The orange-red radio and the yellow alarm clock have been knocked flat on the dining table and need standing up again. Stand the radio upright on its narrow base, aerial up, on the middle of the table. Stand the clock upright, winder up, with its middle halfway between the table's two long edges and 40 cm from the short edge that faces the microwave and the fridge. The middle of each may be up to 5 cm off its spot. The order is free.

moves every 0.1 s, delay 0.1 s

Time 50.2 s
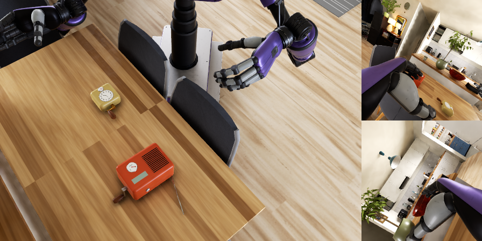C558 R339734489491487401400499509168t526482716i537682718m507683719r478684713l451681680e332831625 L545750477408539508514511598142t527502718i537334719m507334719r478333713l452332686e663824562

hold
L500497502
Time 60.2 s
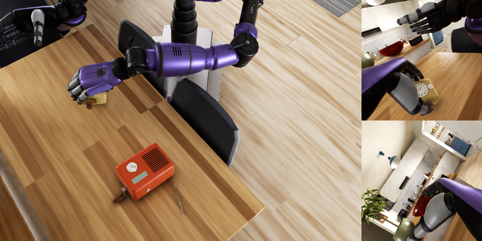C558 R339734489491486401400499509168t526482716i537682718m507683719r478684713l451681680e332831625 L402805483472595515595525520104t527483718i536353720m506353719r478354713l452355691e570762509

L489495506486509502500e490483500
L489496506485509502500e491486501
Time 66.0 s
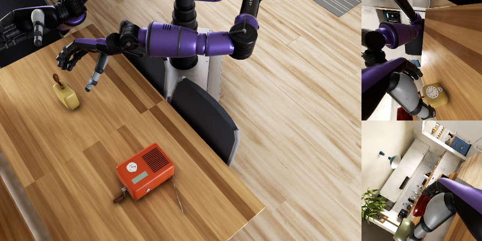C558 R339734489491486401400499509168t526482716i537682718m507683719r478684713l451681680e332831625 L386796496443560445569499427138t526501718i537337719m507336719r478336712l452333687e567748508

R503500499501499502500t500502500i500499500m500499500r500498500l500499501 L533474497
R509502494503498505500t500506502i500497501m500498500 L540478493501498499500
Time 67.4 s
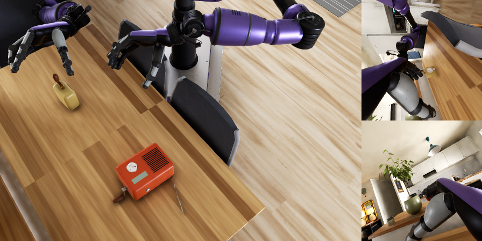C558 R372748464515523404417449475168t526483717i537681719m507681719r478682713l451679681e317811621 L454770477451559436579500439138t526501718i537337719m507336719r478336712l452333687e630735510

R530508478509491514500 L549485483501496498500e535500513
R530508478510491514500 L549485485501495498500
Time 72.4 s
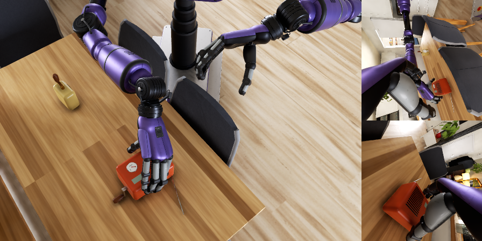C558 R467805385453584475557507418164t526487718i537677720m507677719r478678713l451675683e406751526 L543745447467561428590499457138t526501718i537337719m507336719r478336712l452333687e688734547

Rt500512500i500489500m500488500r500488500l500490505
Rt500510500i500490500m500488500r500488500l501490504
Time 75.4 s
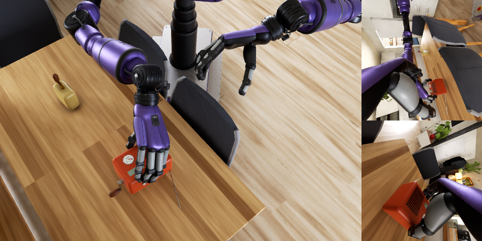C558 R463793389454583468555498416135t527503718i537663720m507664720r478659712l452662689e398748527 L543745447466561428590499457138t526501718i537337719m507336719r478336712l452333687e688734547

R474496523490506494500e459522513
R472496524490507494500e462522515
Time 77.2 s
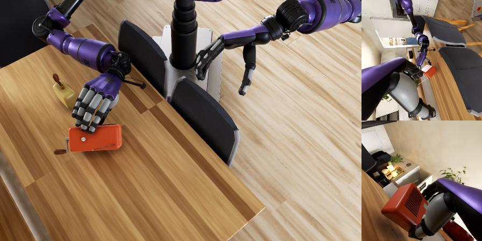C558 R412798429461548422503415447135t525501718i537661720m507663720r478657713l452662689e336795571 L543745447467561428590499457138t526501718i537337719m507336719r478336712l452333687e688734547

R496508504498503500500e508510499
R499505502e507507497
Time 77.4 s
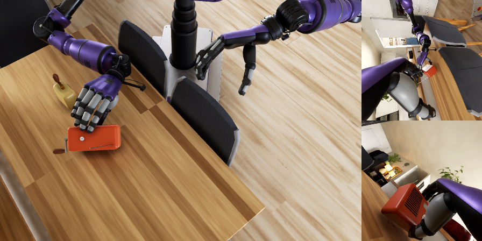C558 R411801430459546421502414449135t525501718i537661720m507663720r478658713l452662689e336798573 L543745447467561428590499457138t526501718i537337719m507336719r478336712l452333687e688734547

R501504502e506506496
R502503502e506505497
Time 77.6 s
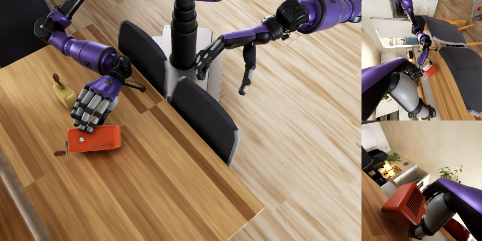C558 R410802430459546422501414449135t526501718i536661720m507663720r478658713l452662689e337799573 L543745447467561428590499457138t526501718i537337719m507336719r478336712l452333687e688734547

Re505503497
hold
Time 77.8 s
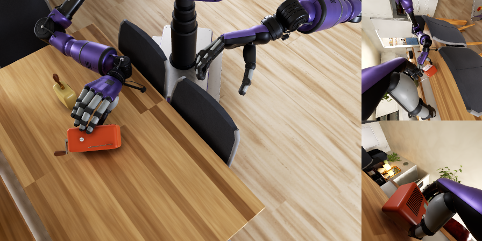C558 R411802430458546422501414449135t526502718i536662720m507664720r478658713l452662689e337799573 L543745447467561428590499457138t526501718i537337719m507336719r478336712l452333687e688734547

hold
hold
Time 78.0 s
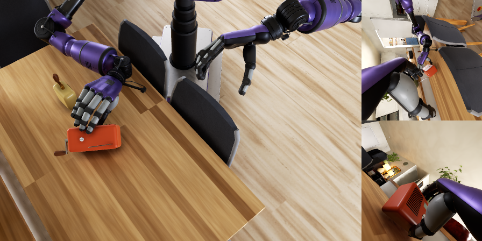C558 R411802430458546422501414449135t526502718i536663720m507664720r478658713l452662689e337799573 L543745447467561428590499457138t526501718i537337719m507336719r478336712l452333687e688734547

R501503500t501518501i500491501m500494500r500499500
Rt500506501i500497501m500498500r500499500
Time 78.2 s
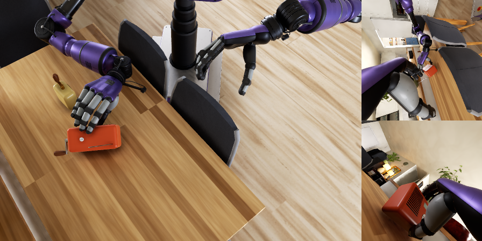C558 R411802430458546422501414449135t526502718i536663720m507664720r478658713l452662689e337799573 L543745447467561428590499457138t526501718i537337719m507336719r478336712l452333687e688734547

Rt500499500i500501500m500501500r500501500l500501500
Rt500498500i500501500m500502500r500503500l500502499
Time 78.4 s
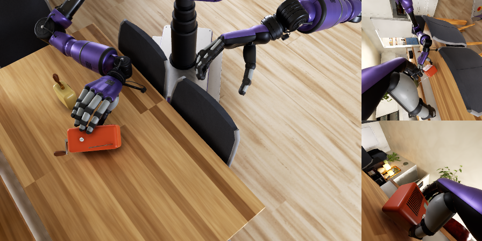C558 R411803430458546422501414449136t525502718i536664720m506665720r478657713l452662689e337799573 L543745447467561428590499457138t526501718i537337719m507336719r478336712l452333687e688734547

R500503501t501497500i500503500m500503500r500505500l500503499
Rt501496500i500503500m500504500r500505500l500506498
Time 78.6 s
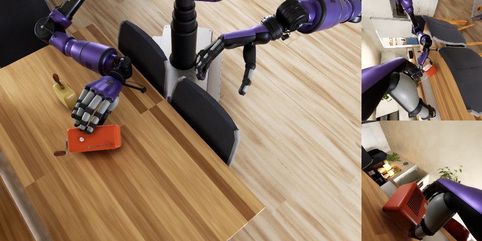C558 R411803430458546422501414449139t525500718i536665720m506667720r478659713l452661689e337799573 L543745447467561428590499457138t526501718i537337719m507336719r478336712l452333687e688734547

Rt501492500i500506500m500504500r500510499l499512495
Ri501504500r500511500l499510496
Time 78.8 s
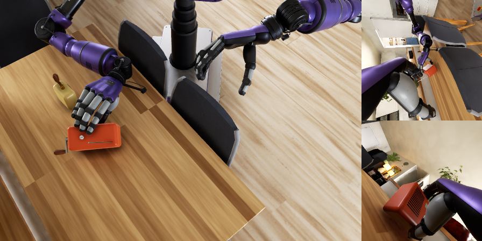C558 R411804430458546422501414449146t526496718i536668720m506669720r478663713l452666687e337800573 L543745447467561428590499457138t526501718i537337719m507336719r478336712l452333687e688734547

Rt501497500m501502500r500508500l499505498
Rr500502500
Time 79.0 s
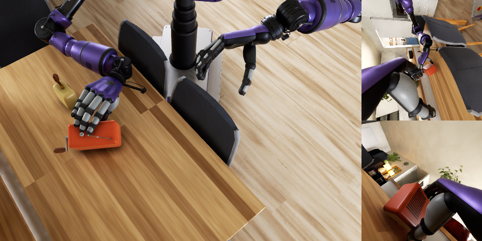C558 R411804430458546422502414449156t526489717i536671720m506671720r478672713l451673684e337800573 L543745447467561428590499457138t526501718i537337719m507336719r478336712l452333687e688734547

hold
R500498502t500503501
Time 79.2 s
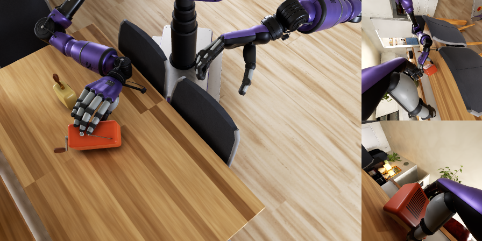C558 R411804430458546422502414449156t526489717i537671720m507672720r478672713l451673684e337800573 L543745447467561428590499457138t526501718i537337719m507336719r478336712l452333687e688734547

R500498504t500504501
R500498505
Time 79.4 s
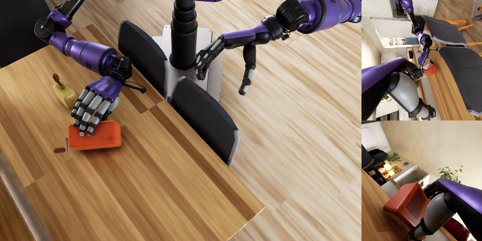C558 R411804430458546422502414449156t527489717i537671720m507672720r478672713l451673684e337800573 L543745447467561428590499457138t526501718i537337719m507336719r478336712l452333687e688734547

R500498506t500504501
R500498506t500505501
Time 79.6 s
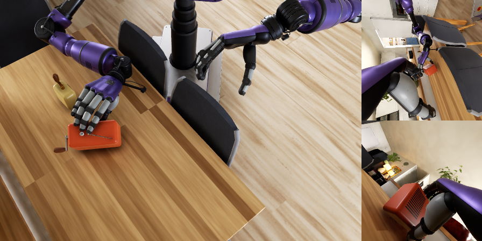C558 R411804431458546422502414449155t527490718i537671720m507672720r478672713l451673684e337800574 L543745447467561428590499457138t526501718i537337719m507336719r478336712l452333687e688734547

R500498506
R499498506
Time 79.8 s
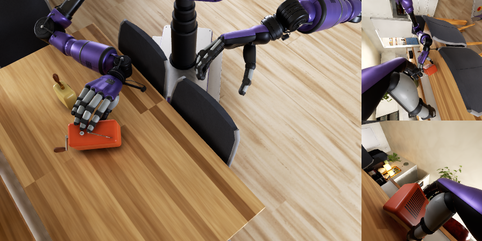C558 R411804432458546421502414449154t527491718i537671720m507672720r478672713l451673684e336800574 L543745447467561428590499457138t526501718i537337719m507336719r478336712l452333687e688734547

R499498507t499504500
R499498507
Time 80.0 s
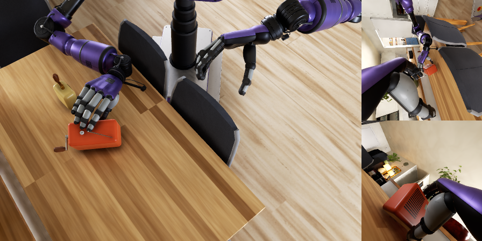C558 R410804433458546421502414449153t527492718i537671720m507672720r478672713l451673684e336800575 L543745447467561428590499457138t526501718i537337719m507336719r478336712l452333687e688734547

R500497507
R500496508e500499499
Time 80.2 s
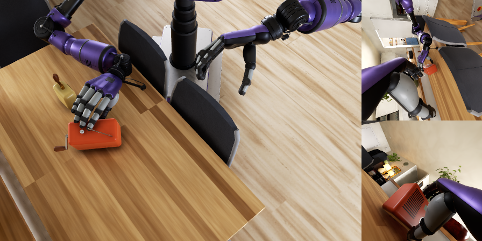C558 R410804435458546421502414449153t526492717i537671720m507672720r478672713l451673684e335800576 L543745447467561428590499457138t526501718i537337719m507336719r478336712l452333687e688734547

R500494511e499498500
R499487516t500499500e497497501
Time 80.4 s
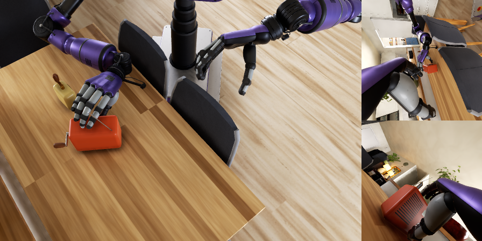C558 R410803436458546421502414449150t526495718i537671720m507672720r478672713l451673684e334800576 L543745447467561428590499457138t526501718i537337719m507336719r478336712l452333687e688734547

R498478520t500498500e495494502
R497467523t500498500e493490501
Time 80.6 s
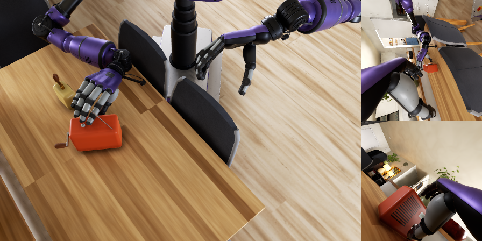C558 R410800440459545421502414449151t526494718i537671720m507672720r478672713l451673684e333799577 L543745447467561428590499457138t526501718i537337719m507336719r478336712l452333687e688734547

R498460523e493487499
R499454519e496485494
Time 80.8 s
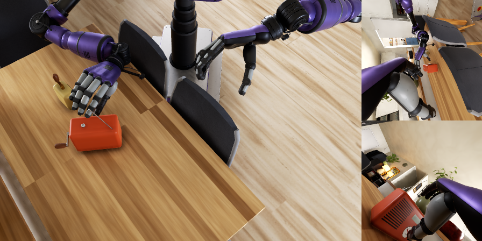C558 R409792445459545421502414449152t526493718i537671720m507672720r478672713l451673684e330796579 L543745447467561428590499457138t526501718i537337719m507336719r478336712l452333687e688734547

R499450512e498483491
R499446506e501481486
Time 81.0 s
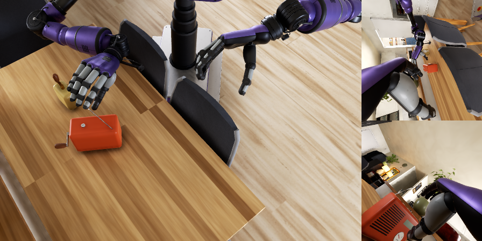C558 R409782448459546421502414449153t526493718i537671720m507672720r478672713l451673684e328793578 L543745447467561428590499457138t526501718i537337719m507336719r478336712l452333687e688734547

R500444503e503480484
R501445502e504479483
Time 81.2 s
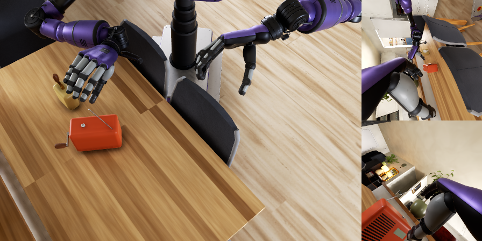C558 R408771449459546422502414448153t526493718i537671720m507672720r478672713l451673684e328788576 L543745447467561428590499457138t526501718i537337719m507336719r478336712l452333687e688734547

R501446501e505480484
R501455501e505484487
